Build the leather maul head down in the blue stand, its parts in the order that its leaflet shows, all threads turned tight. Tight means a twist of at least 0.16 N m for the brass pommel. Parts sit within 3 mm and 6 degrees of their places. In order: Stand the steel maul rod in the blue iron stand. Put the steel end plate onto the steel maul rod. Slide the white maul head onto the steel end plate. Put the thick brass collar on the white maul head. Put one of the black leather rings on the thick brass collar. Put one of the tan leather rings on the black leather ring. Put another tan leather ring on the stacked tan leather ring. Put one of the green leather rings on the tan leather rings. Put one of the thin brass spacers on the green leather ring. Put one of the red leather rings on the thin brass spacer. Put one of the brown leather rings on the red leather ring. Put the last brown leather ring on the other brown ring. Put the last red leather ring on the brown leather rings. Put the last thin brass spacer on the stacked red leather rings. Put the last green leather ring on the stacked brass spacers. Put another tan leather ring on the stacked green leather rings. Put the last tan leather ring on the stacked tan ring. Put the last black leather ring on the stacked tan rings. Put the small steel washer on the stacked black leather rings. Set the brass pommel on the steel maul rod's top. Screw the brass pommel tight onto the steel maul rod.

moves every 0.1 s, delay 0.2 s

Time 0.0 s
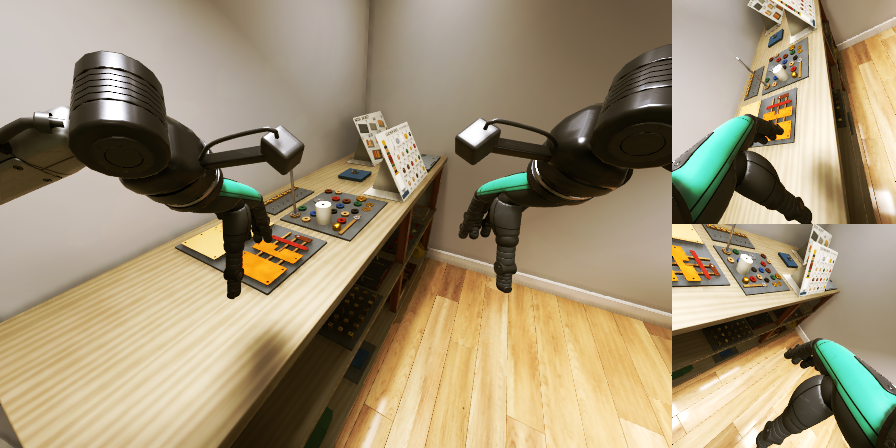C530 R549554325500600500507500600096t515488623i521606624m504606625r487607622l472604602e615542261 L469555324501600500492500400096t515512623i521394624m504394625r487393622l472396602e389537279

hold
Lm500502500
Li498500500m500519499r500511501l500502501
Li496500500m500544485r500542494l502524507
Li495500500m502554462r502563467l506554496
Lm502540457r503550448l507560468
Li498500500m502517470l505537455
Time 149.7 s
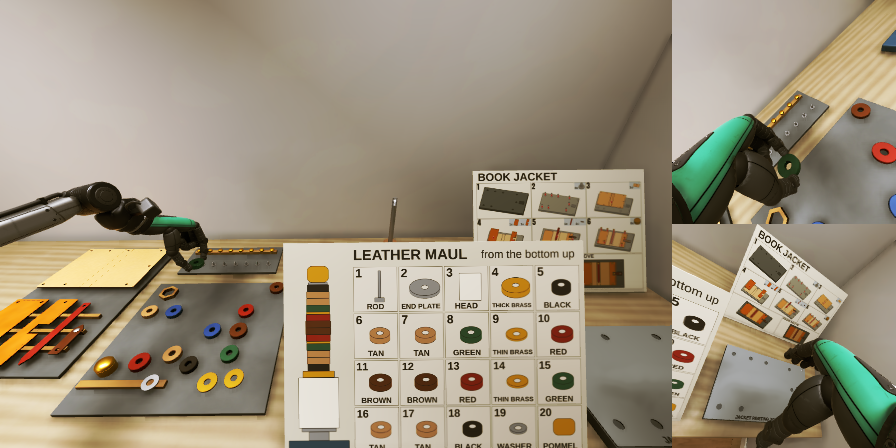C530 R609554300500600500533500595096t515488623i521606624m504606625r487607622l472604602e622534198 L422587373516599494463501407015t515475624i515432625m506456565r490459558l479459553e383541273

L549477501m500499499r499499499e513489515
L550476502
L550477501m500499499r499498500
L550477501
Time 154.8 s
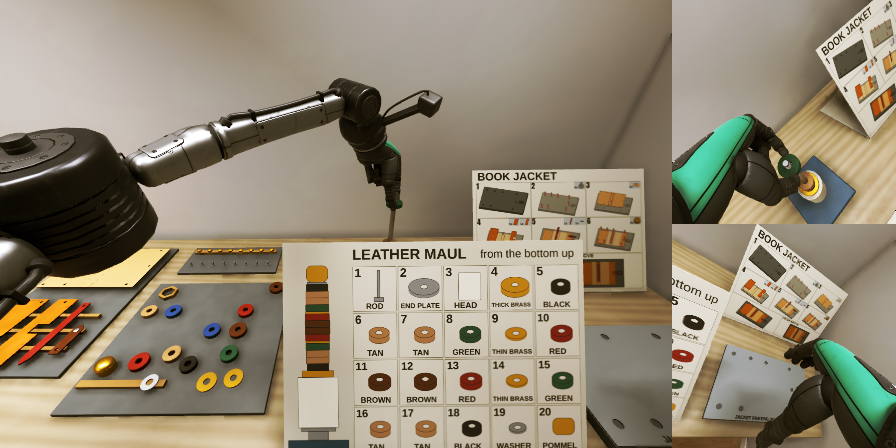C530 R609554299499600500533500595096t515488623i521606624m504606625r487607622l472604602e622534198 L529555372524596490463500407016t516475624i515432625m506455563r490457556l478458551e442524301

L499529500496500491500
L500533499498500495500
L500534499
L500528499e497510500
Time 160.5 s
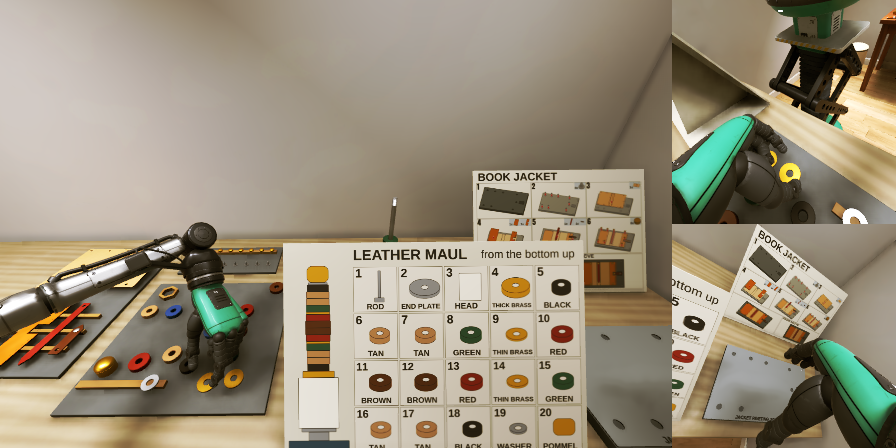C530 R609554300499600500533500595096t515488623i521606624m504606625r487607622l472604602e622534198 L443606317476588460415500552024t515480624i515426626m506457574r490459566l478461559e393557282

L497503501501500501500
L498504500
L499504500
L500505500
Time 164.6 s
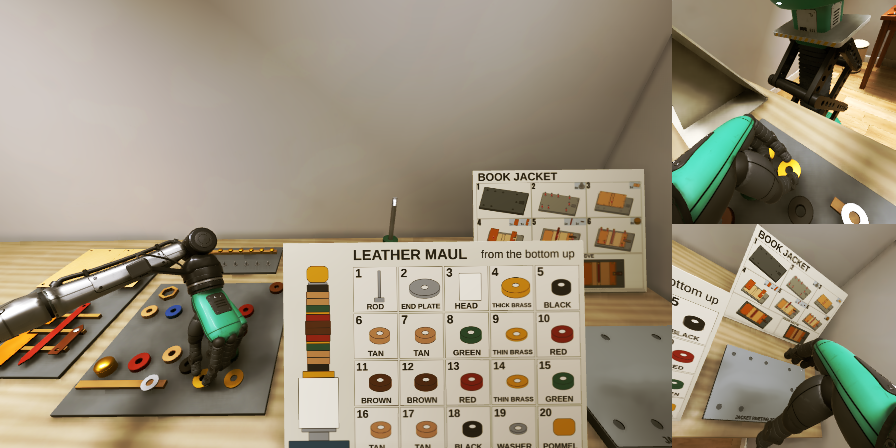C530 R609554300499600500533500595096t515488623i521606624m504606625r487607622l472604602e622534198 L442608317475588460414499551007t515471624i516442626m507456567r490459559l479459554e393558281

L501473501500485500500
L503474503500482500500
L507476507500481499500
L512477510500481499500
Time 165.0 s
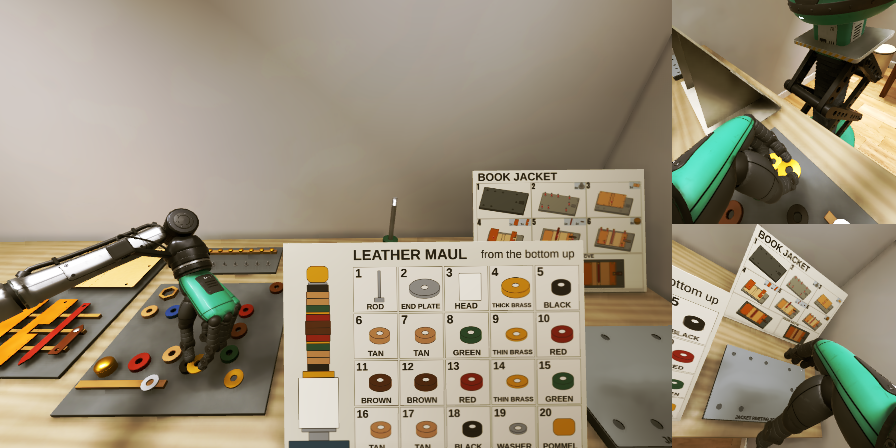C530 R609554300499600500533500595096t515488623i521606624m504606625r487607622l472604602e622534198 L443597318484588456405499533007t515471624i516442626m507456567r490459559l479459554e389554278

L518476514500482500500
L523474518500482500500e503491506
L529474522500482500500e507490510
L533474524500482500500t500493499
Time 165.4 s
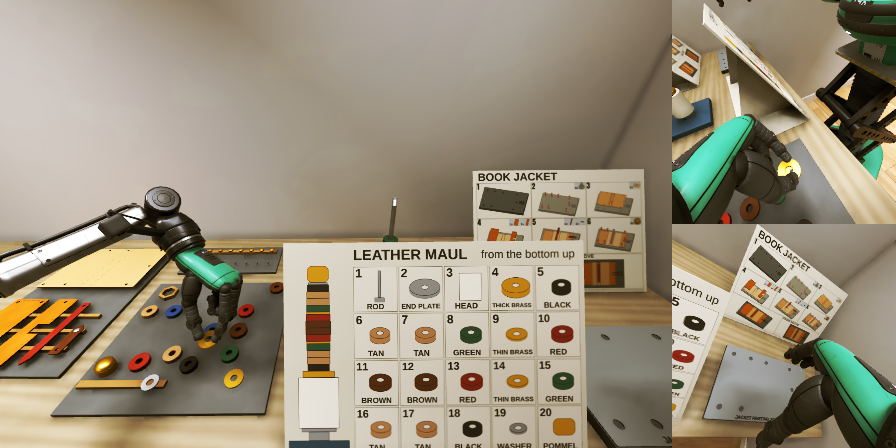C530 R609554299500600500533500595096t515488623i521606624m504606625r487607622l472604602e622534198 L450586323497588453400500506007t515471624i516442626m507456567r490459559l479459554e388551278

L534474525500482500500
L533476525500482500500t501492499i501507498
L531478523501482500500t501491498i501508498m500500498r500499499l500500499
L530480522501482500500t501490497i501510497r500499498
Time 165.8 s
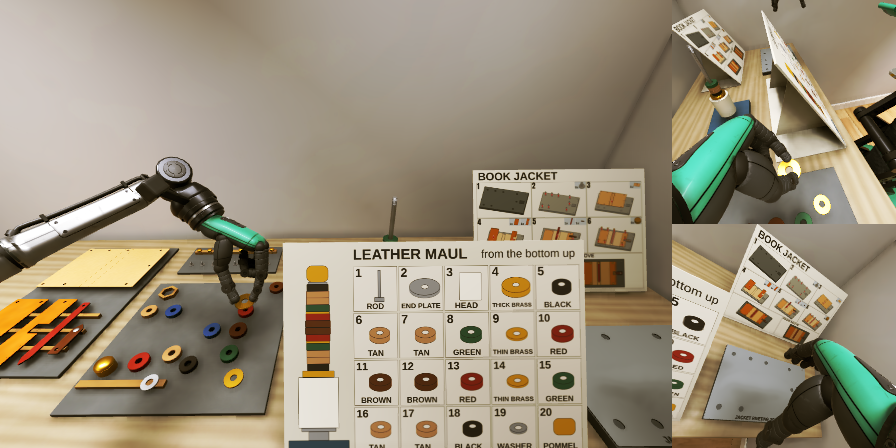C530 R609554299500600500533500595096t515488623i521606624m504606625r487607622l472604602e622534198 L463576332508588453401499483007t515471625i516442626m507456567r490459559l479459554e392549282

L529480521501481500500t501489497i501511496m500499497r500499498l500499498
L529480521501481500500t501488497i502512496r500499498
L529480521501481500500m500499498e510487508
L530479522501482500500
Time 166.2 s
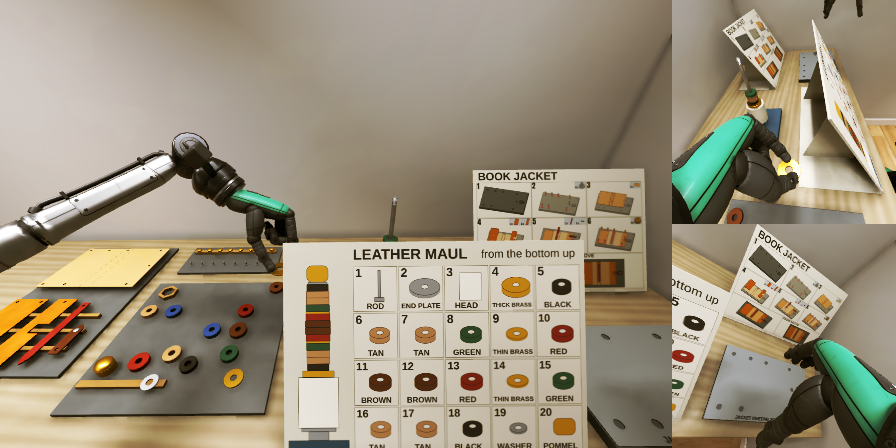C530 R609554299500600500533500595096t515488623i521606624m504606625r487607622l472604602e622534198 L478566343521588458411499454007t515471625i516442626m507455564r490457557l478458552e398545288

L533477524501483500500
L536477526500484500500
L538476527500484500500
L538477526501483500500
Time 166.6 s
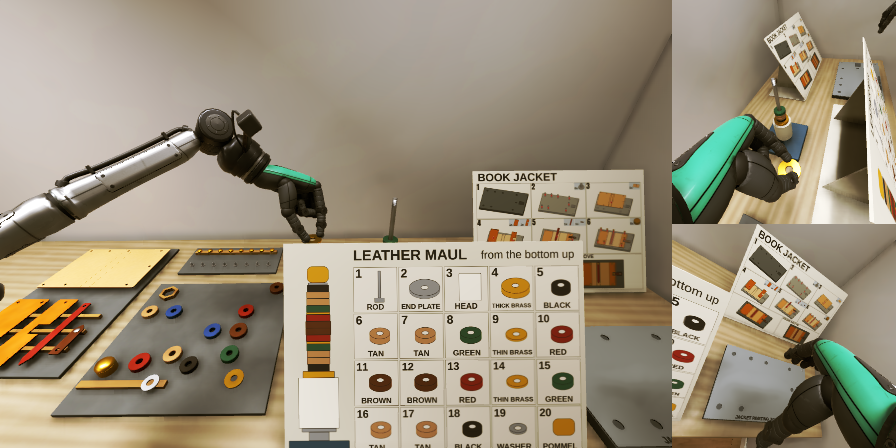C529 R609554300500600500533500595096t515488623i521606624m504606625r487607622l472604602e622534198 L492557353531588464425499434007t515471625i517442626m507455563r490457557l478458551e407539294

L535478524501482500500e527480510
L531481522501481500500e524479507
L526485519501481500500
L524489517501482500500
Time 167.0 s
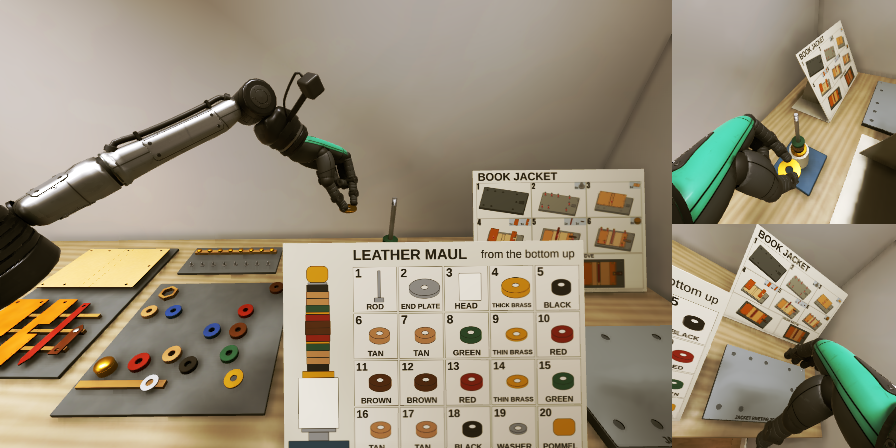C530 R609554299500600500533500595096t515488623i521606624m504606625r487607622l472604602e622534198 L508547364539588473444499417007t515471625i517442626m507455563r490457557l478458551e419531298

L523494517501486500500
L523499516501491500500
L520505514t501489497i501511496r500500499
L516507511t501490497i501510496
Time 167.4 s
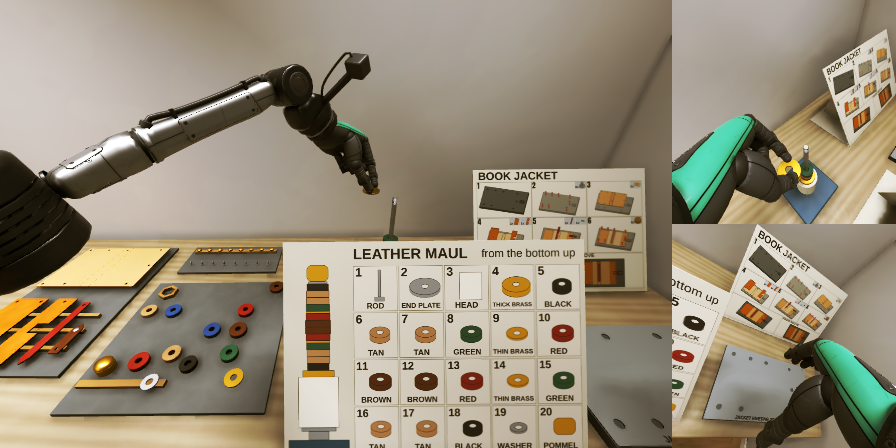C530 R609554299500600500533500595096t515488623i521606624m504606625r487607622l472604602e622534198 L517544370544588481461500408007t515471625i517442626m507455563r490457557l478458551e426527300

L508505506500499500500t501492498i501507497
Lt501494498i501506498m500501501r500500501l501501501
L499500499m500501502r500501502
Lm500501503l501501502
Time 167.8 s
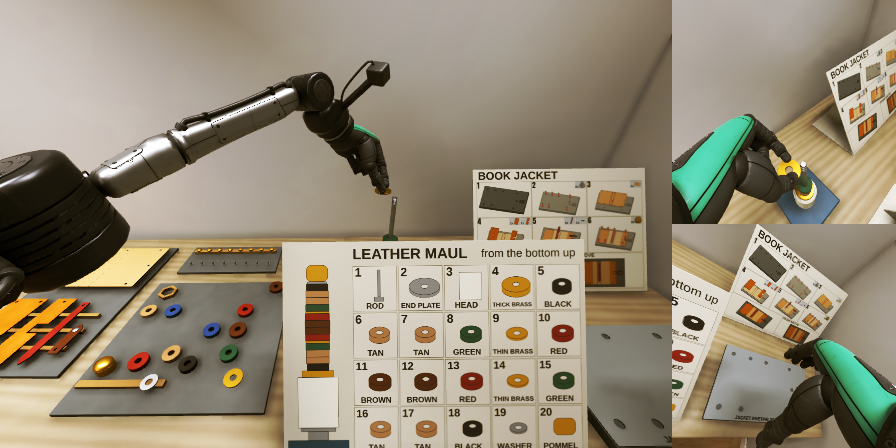C530 R609554299499600500532500595096t515488623i521606624m504606625r487607622l472604602e622534198 L522547374544588482464500407008t515471625i516442625m507455563r490457556l478458551e434527301

Lt500494499r500501502
L502500500
L504501499
L505501499
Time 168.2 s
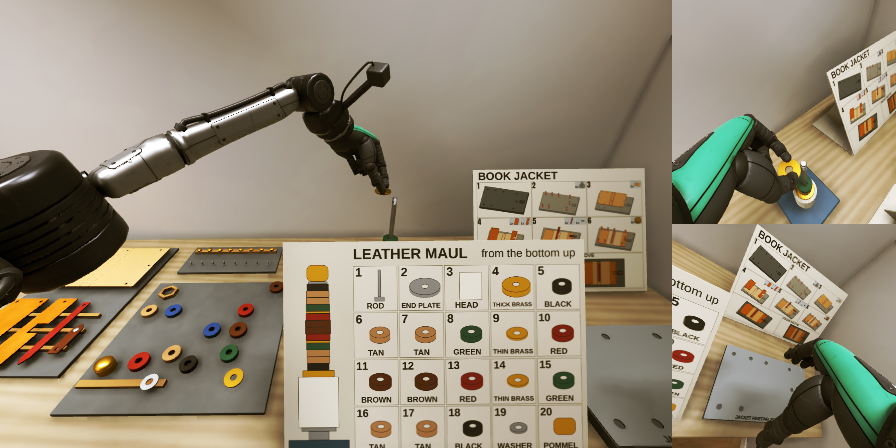C530 R609554299499600500532500595096t515488623i521606624m504606625r487607622l472604602e622534198 L523547374544588483464500407007t515471625i516442626m507456566r490458559l479459553e434527301

L505500499501500501500
L505500499
L505500499
L505501499
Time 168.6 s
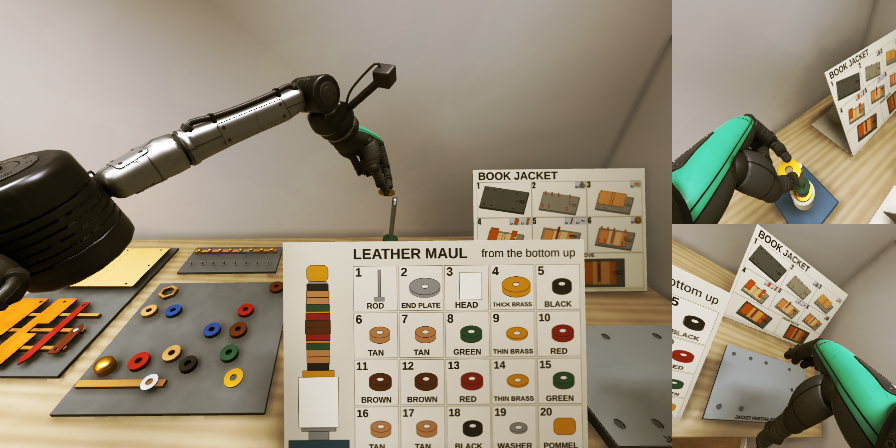C530 R609554299499600500533500595096t515488623i521606624m504606625r487607622l472604602e622534198 L525547374543589483464500407007t515471625i516442626m507456566r490458559l479459553e436527301

L505501499
L505501499
L504501499
L504500499
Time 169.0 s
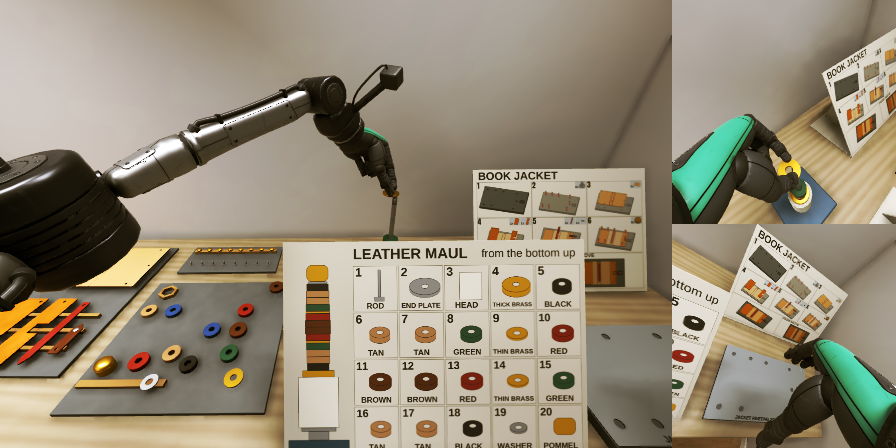C530 R609554299499600500533500595096t515488623i521606624m504606625r487607622l472604602e622534198 L527548373543589483464500407007t515471625i516442626m507456566r490458559l479459553e437527301

L504500499
L502501499
L501502499
L500503500
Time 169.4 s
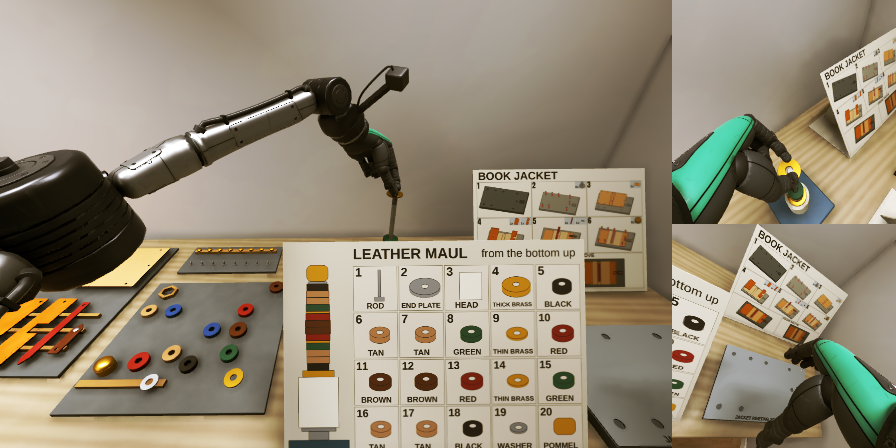C530 R609554299499600500532500595096t515488623i521606624m504606625r487607622l472604602e622534198 L528548373543589483464500407007t515471625i516442626m507456566r490458559l479459553e438527301

L500504500
L500505500
L499504500
L499502500
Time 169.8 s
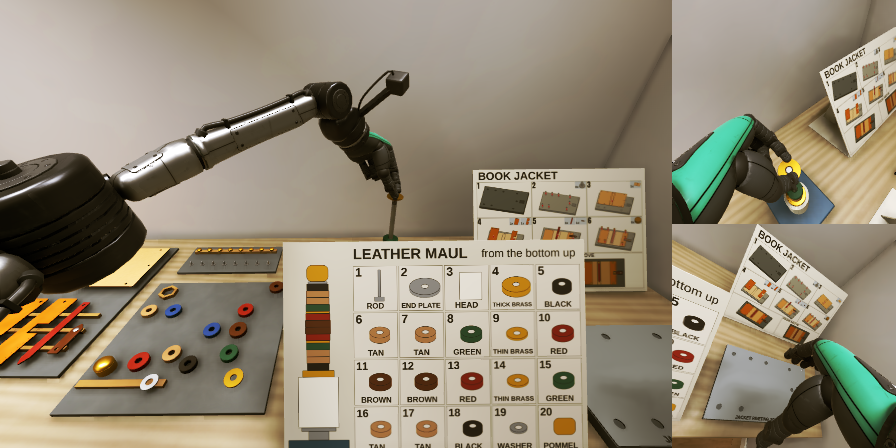C530 R609554299499600500532500595096t515488623i521606624m504606625r487607622l472604602e622534198 L529550373543589483464500407007t515471625i516442626m507456566r490458559l479459553e438528301

hold
hold
L500511499e497502500
L500524499e493507500
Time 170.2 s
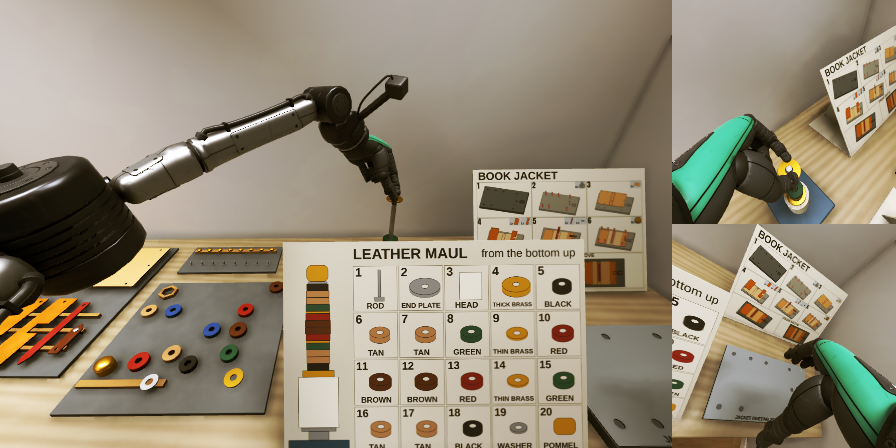C530 R609554299499600500532500595096t515488623i521606624m504606625r487607622l472604602e622534198 L529551373543589483464500407007t515471625i516442626m507456566r490458559l479459553e438528302

L500533500
L499544500
L500556500t499491498i500507498
L503542503t500490497i501508497m500500499r499499499l500500499
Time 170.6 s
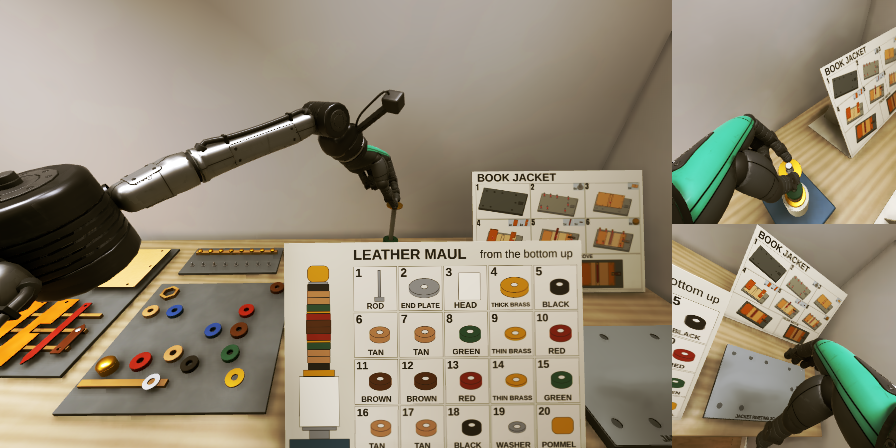C529 R609554300500600501533500595096t515488623i521606624m504606625r487607622l472604602e622534200 L529555374546588485464503407008t517472625i517443625m507456566r490458559l479459553e436530303

L500520501i501510497m500499498r499499498l500499499
L500511497t500493498i500506498
L499504498t500494499m499500500r500500499
Li501506498m500501502r500500501l500501501
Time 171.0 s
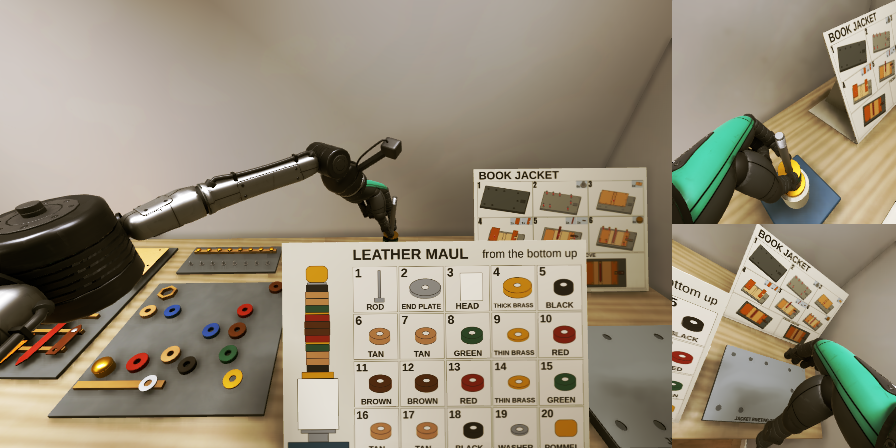C530 R609554299499600500532500595096t515488623i521606624m504606625r487607622l472604602e622534198 L529573373543588483464500407008t515471624i516442626m507455564r490458558l478459552e434538302

L500500501
Lr500501501
hold
hold
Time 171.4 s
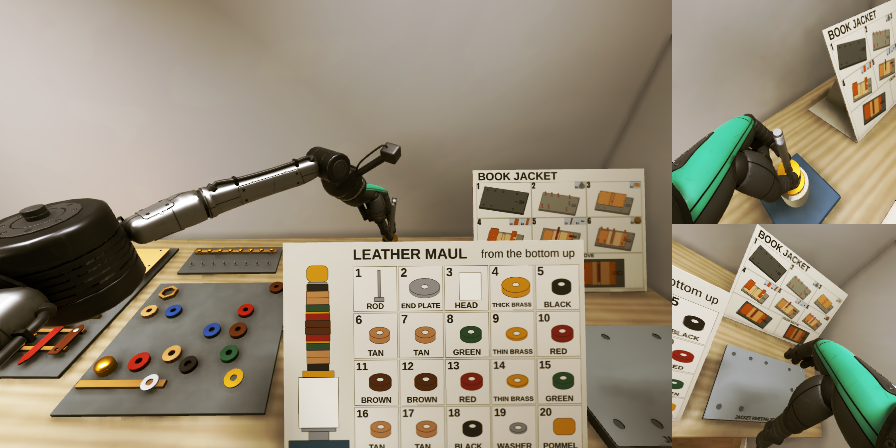C530 R609554299499600500533500595096t515488623i521606624m504606625r487607622l472604602e622534198 L529573373543589483464500407007t515471625i516442626m507456566r490458559l478460553e434538302

Lr500500501
Lt500498499i500500499m500500502r500500502l501500502
Lt500505500i499491500r500501504l501502503
Lt500510500i499485500m499500507r500501505l501502503
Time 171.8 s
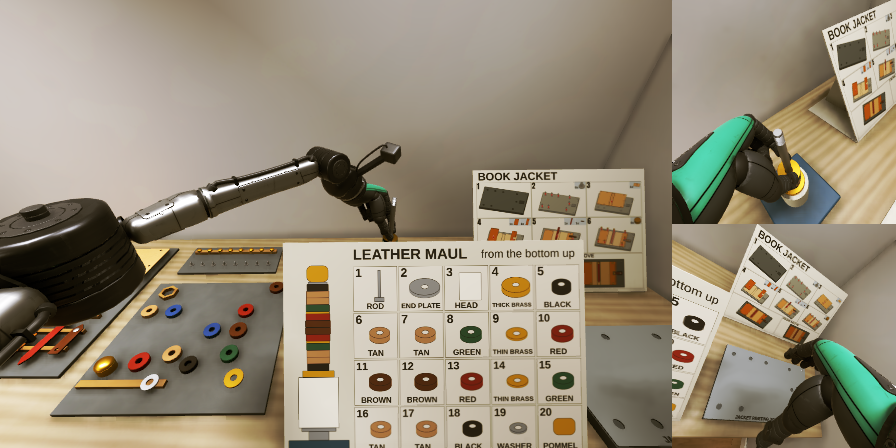C530 R609554299499600500533500595096t515488623i521606624m504606625r487607622l472604602e622534198 L529573373543589483464500407007t515471625i516442626m507456566r490459559l478460554e434538302

Li499486500r500501505l501502503
Lm500500505r500500502l500500502
Lr500500502
Ll500499501
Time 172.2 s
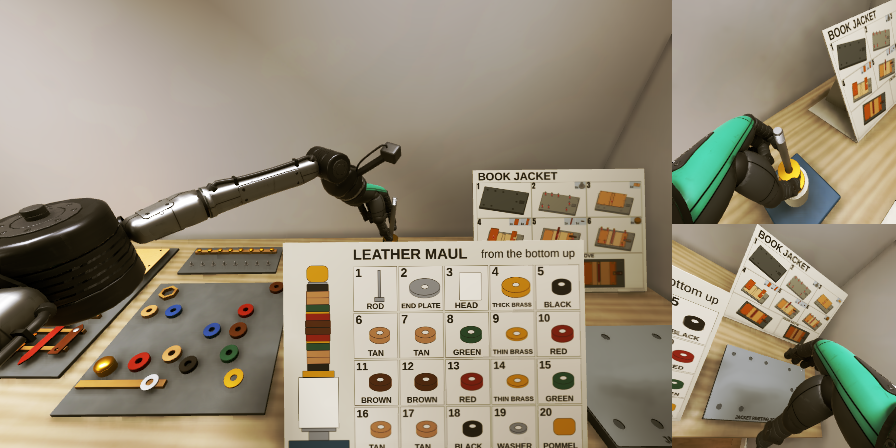C530 R609554299499600500533500595096t515488623i521606624m504606625r487607622l472604602e622534198 L529573373543589483464500407023t515480625i515427625m506456573r490460565l479462558e434538302

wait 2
L498498501l500500501
L488494504
L475490508e487495498
L461494505501502502500e474497495
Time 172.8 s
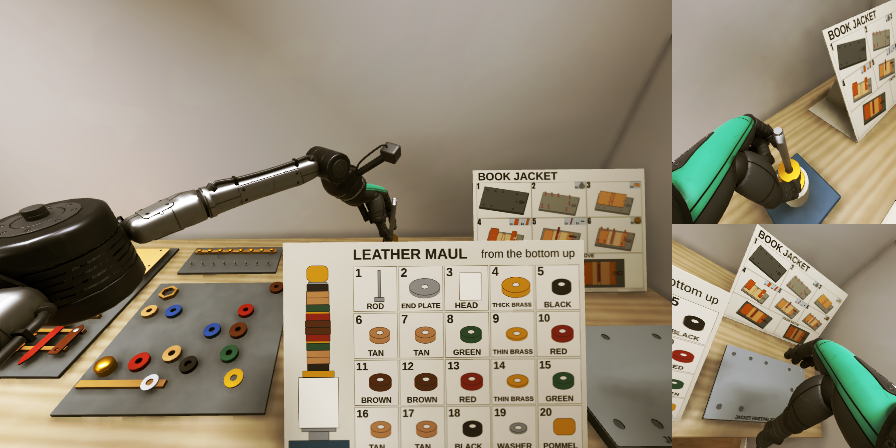C530 R609554299499600500532500595096t515488623i521606624m504606625r487607622l472604602e622534198 L528573373543589483464500407025t515481625i515425625m507456574r490460566l478461559e433538302

L452501499502504503500e464501492
L449512492502506505500e460507489
L450517487503508505500e459507486
L451521484503509506500
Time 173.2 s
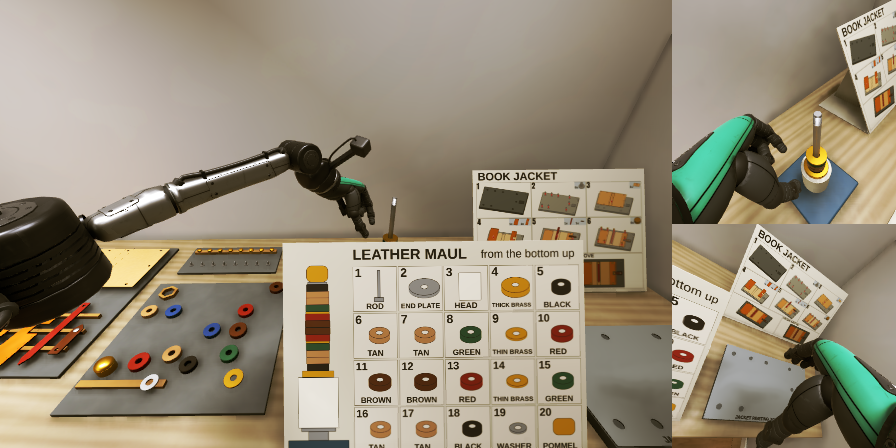C530 R609554299499600500532500595096t515488623i521606624m504606625r487607622l472604602e622534198 L511572375540590484461501408025t515481625i515425625m507456574r490460566l478461560e420538299

L451521483503508506500
L451520483503508506500
L450521484503508506500
L451522484502507506500
